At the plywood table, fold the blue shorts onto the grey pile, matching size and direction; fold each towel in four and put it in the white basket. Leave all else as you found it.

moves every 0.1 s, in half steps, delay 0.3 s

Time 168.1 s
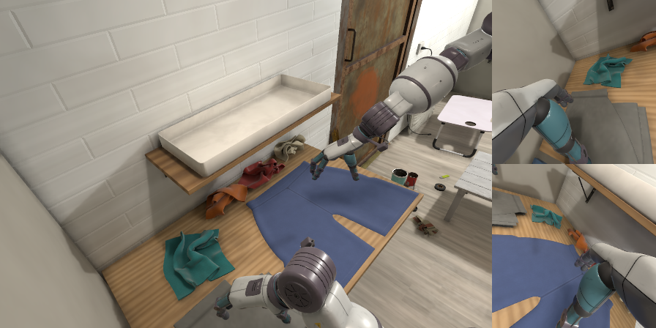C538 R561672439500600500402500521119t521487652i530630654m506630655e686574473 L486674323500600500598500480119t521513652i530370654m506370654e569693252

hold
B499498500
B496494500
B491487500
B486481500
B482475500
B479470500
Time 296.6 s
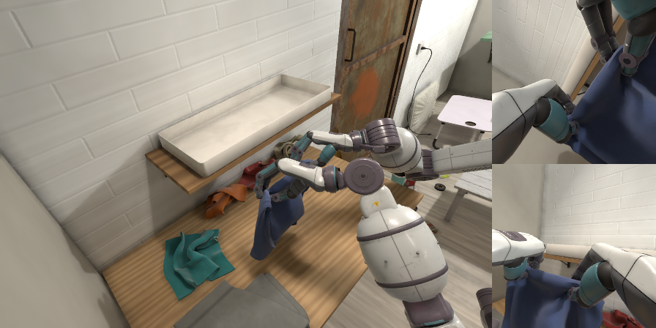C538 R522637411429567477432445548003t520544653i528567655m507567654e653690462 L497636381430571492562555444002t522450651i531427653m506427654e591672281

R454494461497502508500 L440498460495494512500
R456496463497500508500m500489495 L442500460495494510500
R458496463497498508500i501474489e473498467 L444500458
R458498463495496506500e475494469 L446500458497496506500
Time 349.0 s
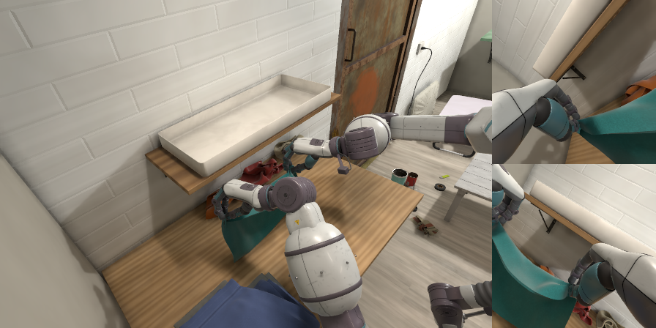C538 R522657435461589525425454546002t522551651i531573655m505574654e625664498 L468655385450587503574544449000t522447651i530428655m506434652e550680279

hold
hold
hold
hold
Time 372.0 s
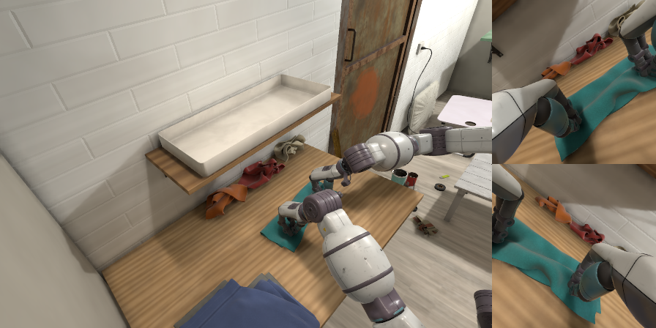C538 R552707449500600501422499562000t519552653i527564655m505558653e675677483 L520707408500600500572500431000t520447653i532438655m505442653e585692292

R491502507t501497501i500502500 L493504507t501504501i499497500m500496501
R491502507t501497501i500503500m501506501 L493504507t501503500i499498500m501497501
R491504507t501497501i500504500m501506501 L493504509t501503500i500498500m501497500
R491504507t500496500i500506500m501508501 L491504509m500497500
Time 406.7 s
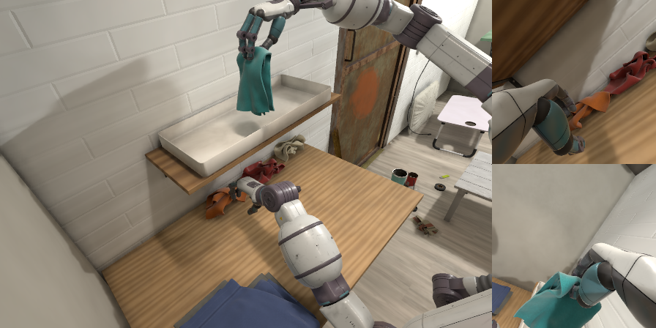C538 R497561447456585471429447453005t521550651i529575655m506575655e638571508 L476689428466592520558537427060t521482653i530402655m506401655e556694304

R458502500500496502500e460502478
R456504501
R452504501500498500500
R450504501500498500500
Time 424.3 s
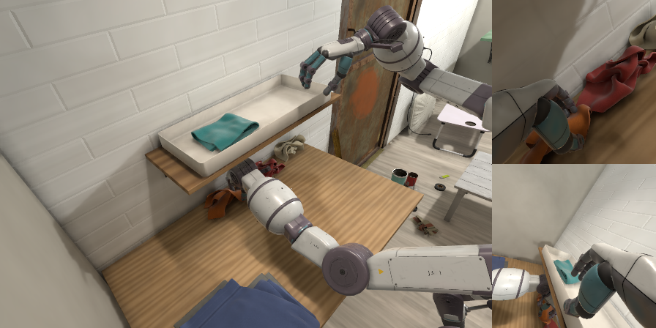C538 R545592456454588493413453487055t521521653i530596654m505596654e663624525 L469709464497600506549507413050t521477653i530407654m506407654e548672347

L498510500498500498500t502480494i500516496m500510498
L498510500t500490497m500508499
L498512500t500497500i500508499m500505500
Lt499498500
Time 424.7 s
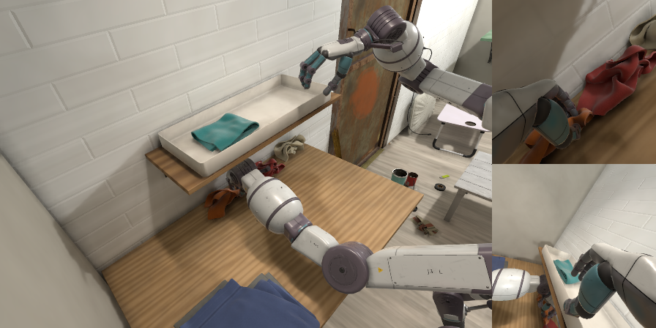C538 R545593456454588493413453487055t521521653i530596654m505596654e663624525 L469710465497600506549507413013t524452648i529421652m506416652e548671347

L498514500t499500501i500506499m500503500
Lt499500501i500505499m500504500
L498514502t499502502i500504500m500503501
Lt500495499i500507499m500505500
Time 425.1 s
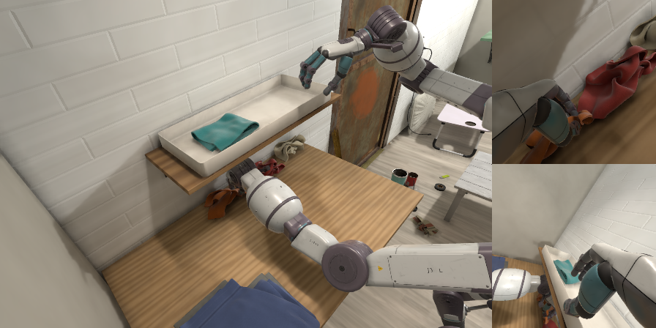C538 R545592456453588493413453487055t521521653i530596654m505596654e663624525 L468710465497600506549507413008t524450648i529424653m506420652e548671348

L498514500i500507498
L498514500496500500500t501487496i500511497m500506498
L498514502t500488496i500510497
Lt501481493i500515495m501508497
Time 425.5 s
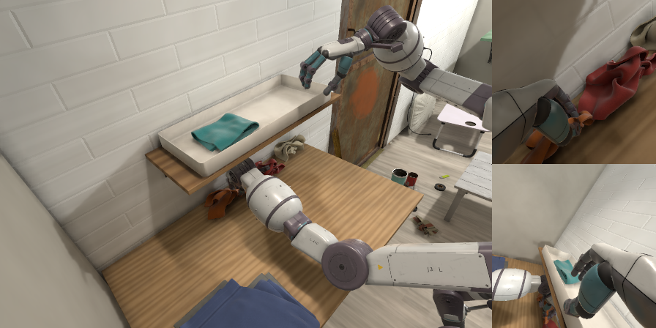C538 R545592455453588493413453487055t521521653i530596654m505596654e663624525 L468709466497600506549507413007t523452650i529426653m506423653e548670349

L496514500t502479492i500516494m501509497
L496514502498500498500t502478491i499516494
Lt502478491i499517494m500509497
L498514502m500509497
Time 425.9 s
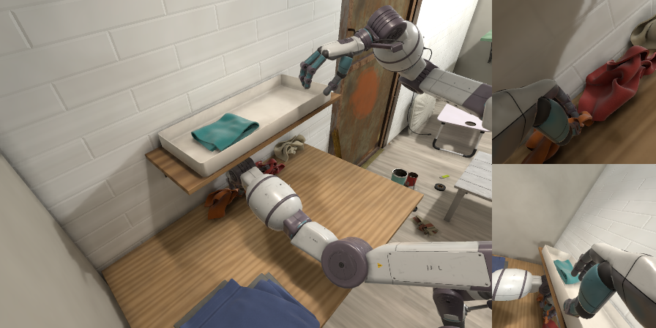C538 R545592455453588493413453487055t521521653i530596654m505596654e663624525 L468709466497600505549506413004t523451650i530427653m506425653e548670350

Lt502477490i500518493
L498516502t502476490m501509497
L498514502i499518493m501509497
L498514502
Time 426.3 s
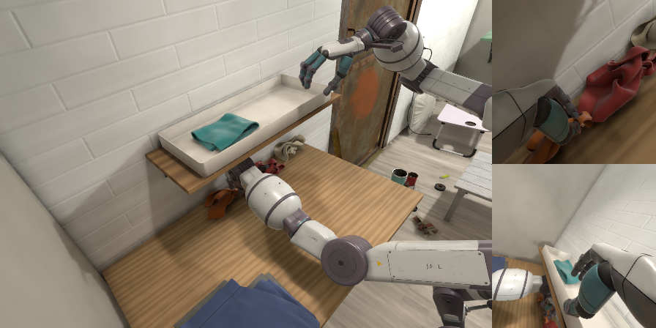C538 R545592455453588493413453487055t521521653i530596654m505596654e663624525 L468709467497600505549505413003t523451650i530429653m506427653e548669351

Lt503475490i499518493
Lm500509496
Lt503474489m500510496
Li499519492
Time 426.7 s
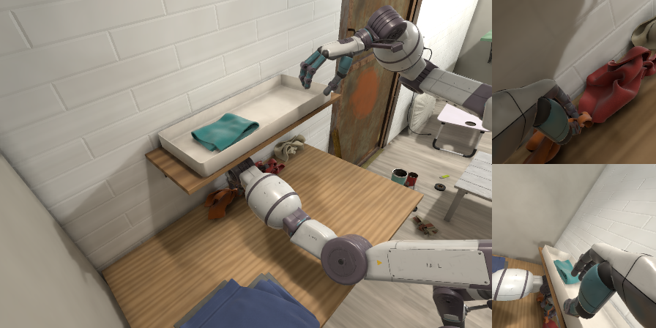C538 R545592455453588493413453487055t521521653i530596654m505596654e663624525 L467709467498600505549505413002t522451651i530429653m506428653e548668351

L498514500
Lt503474489
hold
L500514500
Lm501510496
hold
R502508502500504500500 L503508494504498500500
R510516505498508500500 L510496481512496505500
R516524504498510500500 L517486470517494510500i498519492
R520524502500512500500 L522476466521494512500t503474488m501511495
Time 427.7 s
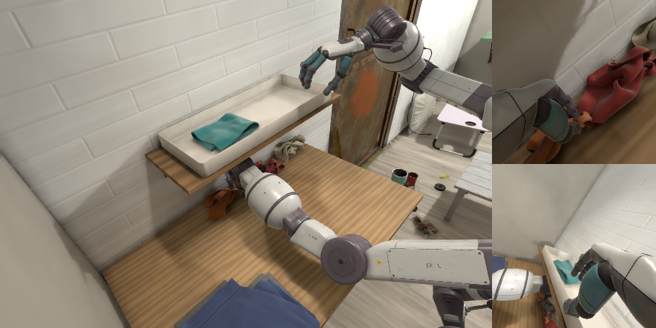C538 R545592455453588494413453487055t521521653i530596654m505596654e663624525 L467709467497600505549506413001t523451651i531430653m505428654e548668351

R524526502500512500500 L523474468519496512500
R525530507500512502500 L525476468513496509500i499520492
R527534511502512504500 L525480470507496507500
R529536511502512504500e552502505 L527482473506496505500
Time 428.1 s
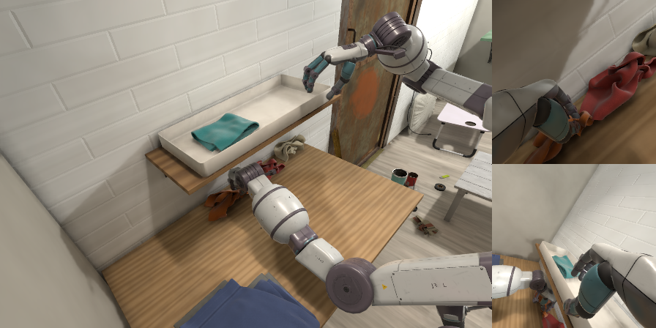C538 R548597457453588497412453494055t521521653i530596654m505596654e667624526 L471706462490598517551520416001t522450651i530429654m506428654e549679339

R529536509502512504500e550500503 L527482471506496505500t503473488
R527536507500512502500e546502503 L527482471505496507500
R527536507500512502500 L527482471507496507500
R527536509502512504500 L527482473508496505500
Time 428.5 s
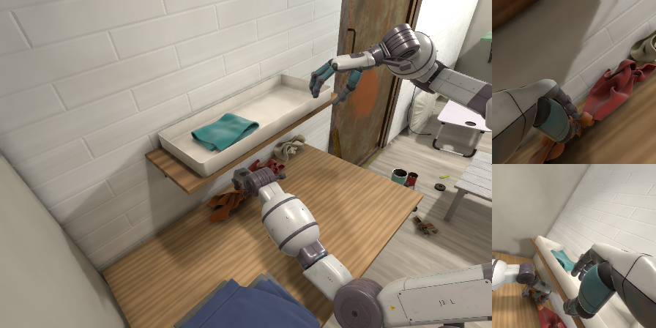C538 R554604459450587501413450502055t521521653i530596654m505596654e676626527 L476701456484596522552527419001t522450651i530430654m506428654e552686328

R527536511502512504500 L527484471506496505500m501512495
R527534509500512504500 L527480473505496507500
R527534509500512502500 L527484471505496507500
R523530508502510502500 L527482471505496507500i499521491
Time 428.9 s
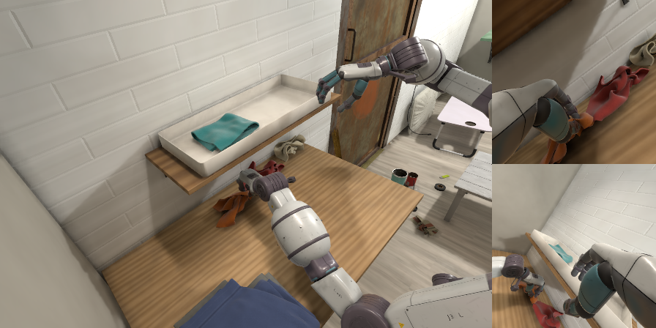C538 R559611461448585506415447509055t521521653i530596654m505596654e686626527 L481697450479594527553534423001t522450651i530430654m506428654e555692320

R513522507 L522486478506498505500
R506510505500502500500
L502500498500500500500
R498500500
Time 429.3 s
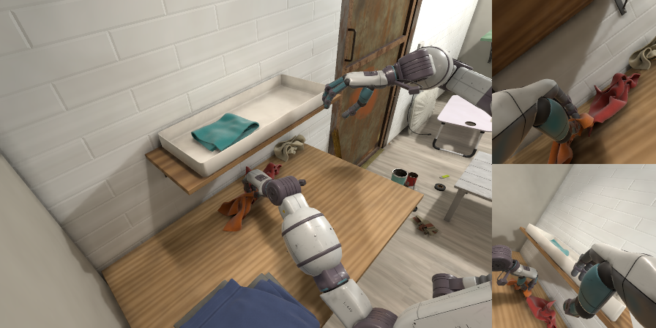C538 R564618463446584510418445515055t521520653i530596654m505596654e695626527 L487693444474592530554540426001t522450651i530430654m506428655e559697313

hold
hold
hold
hold
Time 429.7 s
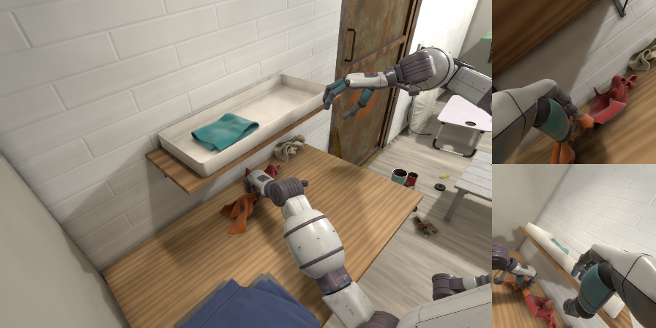C538 R565619463447584510418446516055t521521653i530596654m505596654e697626527 L488693444473591530554540426001t522450651i531430654m506428655e560698311

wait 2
R500500498 B493501500
B480503500
B464506501
B452508501
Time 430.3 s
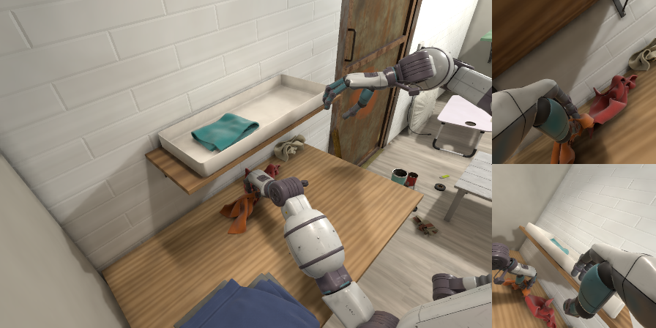C538 R565618463447584510418446516055t521521653i530596654m505596654e697626527 L488693444473592530554540426001t522450651i531430654m506428655e560698312

B444508501
B444508501
B449508501
L496504504 B461506501
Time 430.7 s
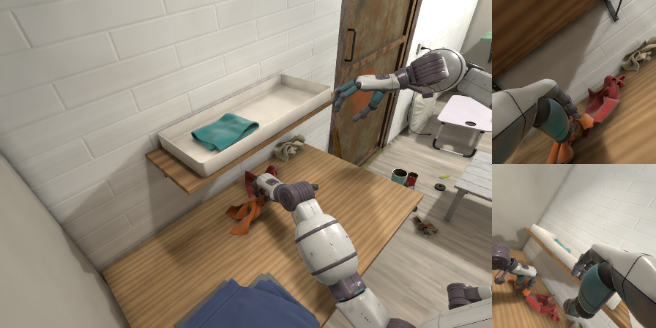C538 R575619456447584510417446516055t521521653i530596654m505596654e707626520 L498693437474592530554540426001t522450651i531430654m506428655e570698305

B476504501
hold
hold
hold
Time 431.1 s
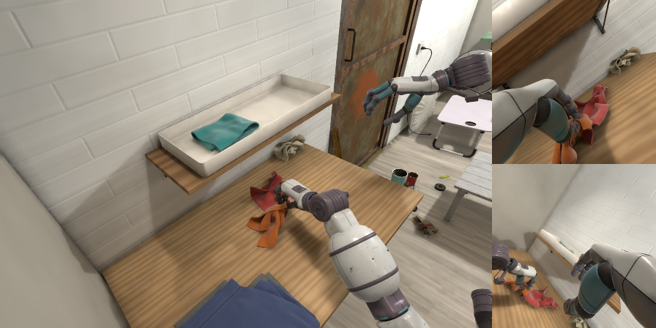C538 R595618444446584510418445515055t521520653i530596654m505596654e725626510 L518692425473591530554540426001t522450651i531430654m506428655e589698294

hold
hold
hold
R500500500
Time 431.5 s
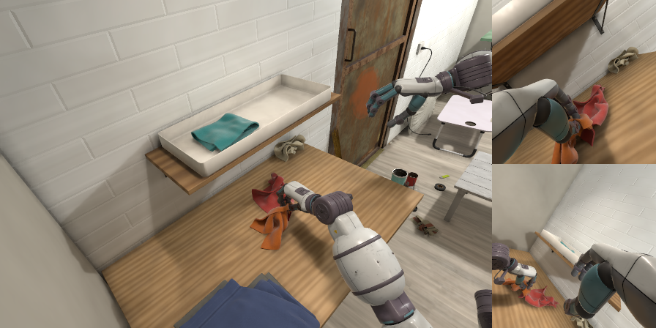C538 R595619444447584510417446516055t521521653i530596654m505596654e727626509 L518693424473592530554540426001t522450651i531430654m506428655e591698292

hold
hold
hold
hold
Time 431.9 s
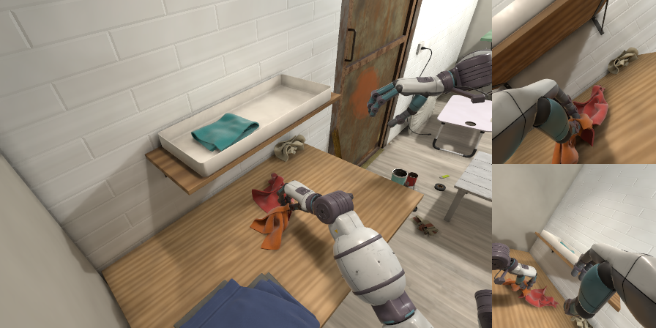C538 R596618444446584510418446515055t521521653i530596654m505596654e727626509 L519693424473591530554540426001t522450651i531430654m506428655e591698292

hold
hold
R483520504
R469538509498498498500 L500498498
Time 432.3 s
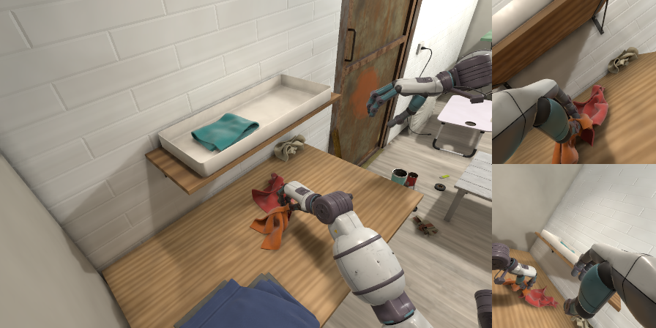C538 R595618444447584510418446515055t521521653i530596654m505596654e727626509 L518693424473592530554540426001t522450651i531430654m506428655e591698292

R461548512 L498500496
R461546512498498498500t500501500i500499500m500499500 L498500496
R461546510498498498500
R461546510498498498500 L500498498
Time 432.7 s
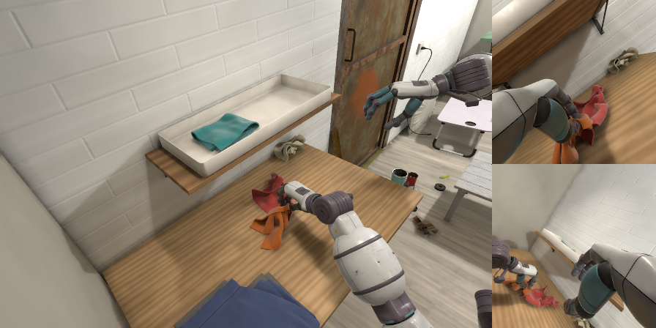C538 R592622444447584509417446515055t521521653i530596654m505596654e725628508 L519693424473592530554540426001t522450651i531430654m506428655e591698292

R461546510498498498500 L500498498
R463548510 L498498496
R463546512498498500500m500499500
R463546510498498498500e482520496 L500498496
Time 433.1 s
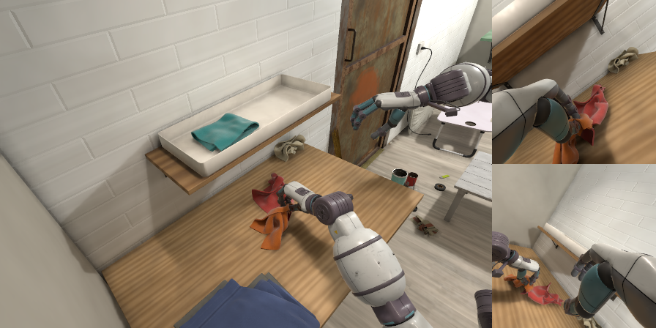C538 R584632447449585507416448515053t521521653i530595654m506595654e721634508 L518693423473592530554540426001t522450651i531430654m506428655e591698292

R461546510e476518496
R461546510498498498500t500501500i500499500 L500498498
R461546510t501503500i500498500m500499500 L498500498
R463546512498498498500t500501500i500499500 L498498496
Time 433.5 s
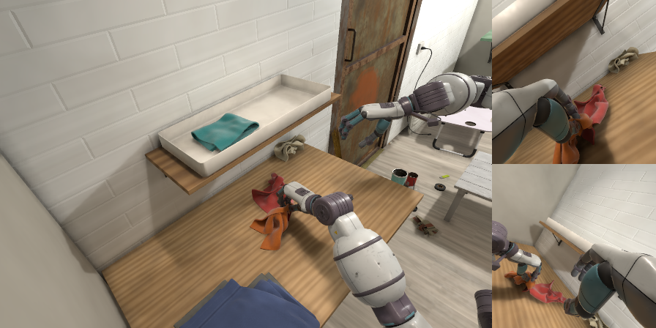C538 R576642449450586505415450514053t521521653i530595654m506594654e717639507 L518692423473592530554540426001t522450651i531430654m506428655e591698291

R463548510 L500498496502500500500
R463546510498500500500 L500498496
R461546510498500498500
R461546510498498498500t500501500i500499500m500499500 L498498498
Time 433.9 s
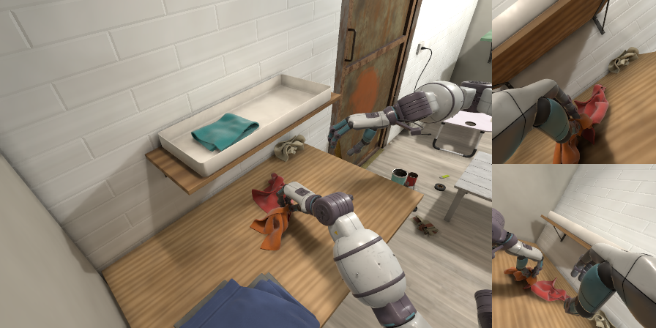C538 R568652451452587504414452514050t521523653i530593654m506594654e712644506 L518692422473592530554540426001t522450651i531430654m506428655e591698291

R459540508498498496500t500503500i500498500 L498498496
R457536504499498494500t500501500i500499500
R454534501497498494500t500502500i500499500m500499500e459512492 L500500496
R454536501497498492500t500501500 L500500496
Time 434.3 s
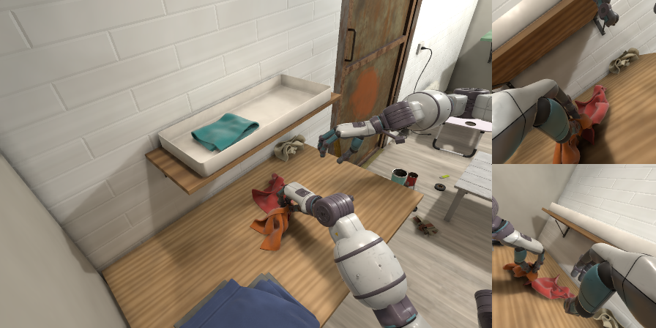C538 R560661453453588502413453513050t521523653i530593654m506593654e707649504 L518692422473591531554541427001t522450651i531430654m506428655e591698290

R454534501499500492500t500503500i500498500 L499498494
R456534501499500492500t500501500i500499500m500499500
R456534501499498494500t500502500i500499500 L498498496
R455534503499498494500t500499500m500499500 L500498496
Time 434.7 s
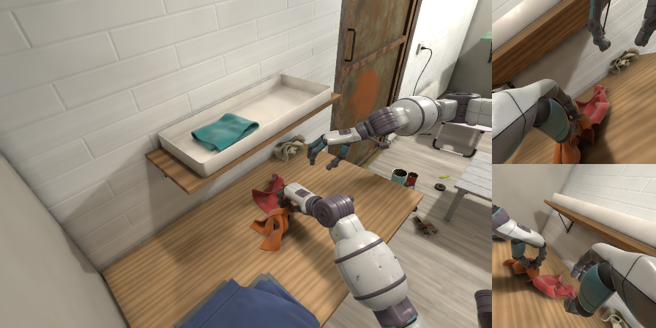C538 R549670454459591499410459513046t521525653i530592654m506592654e696653501 L518692421473591531554541427001t522450651i531430654m506428655e591698289

R453534503499498492500m500499500 L500498496
R454536501497500492500t499500500i500499500m500499500 L500498496
R454534501497500494500t500503500 L498500496
R456536501499498494500t500507499i500497500m500499500 L498500496
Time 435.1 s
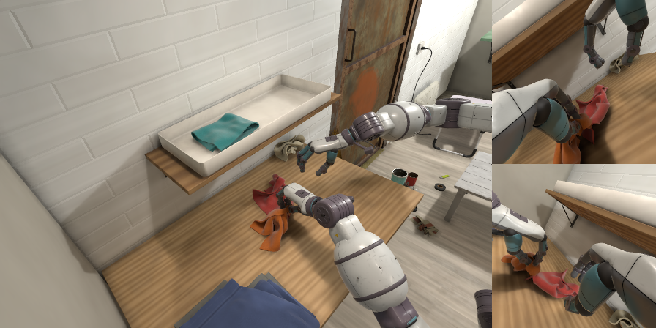C538 R541676454463593498408464512044t522526653i530591654m506591654e689656499 L518691420473591531554541427001t522450651i531430654m506428655e591698289

R456534501499498492500t500501500i500500501m500500501e455502483 L500498496
R455536503499498492500t500504500i500497500m500498500e455498483 L500498496
R453534503499500494500t500498500i500499500 L500498496
R456536501499500492500
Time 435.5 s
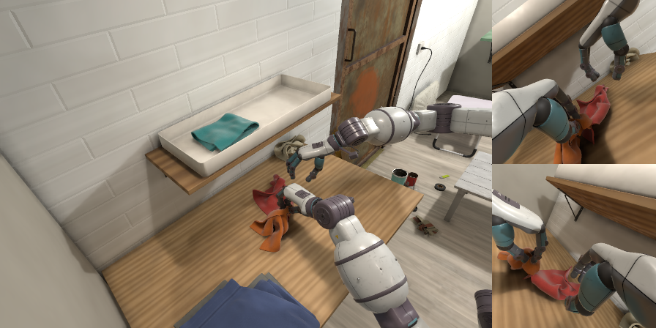C538 R532684454469595496406469512041t521528653i530589654m506590654e680658495 L518691419473591531554541427001t522450651i531430654m506428655e591698288

R462536500499500490500t500498500m500499500 L498500498
R468538499499500490500t500500501i500499500m500499500 L498500496
R472542497499500490500t500502500i500498500
R472542497499500488500t501507499i500495499m500498500 L500500496
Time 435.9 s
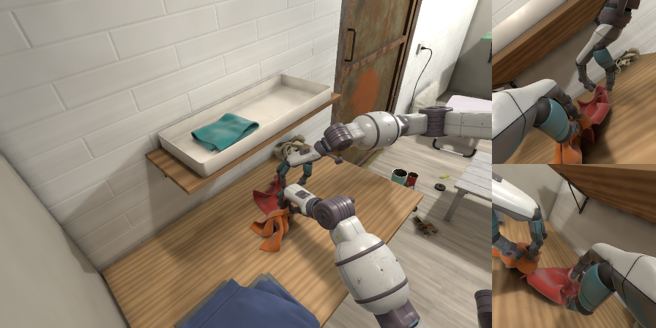C538 R523692454475597494404476511038t521529653i530587655m506588654e670659491 L518691418473591531554541427001t522450651i531430654m506428655e591698287

R470542497499500488500t500501500i500499500m500501500
R472538495499500490500t500505500i500498500m500499500 L498500498
R482524498499500494500t499498500i500502500m500499500
Rt500498500i500501500 L500498498
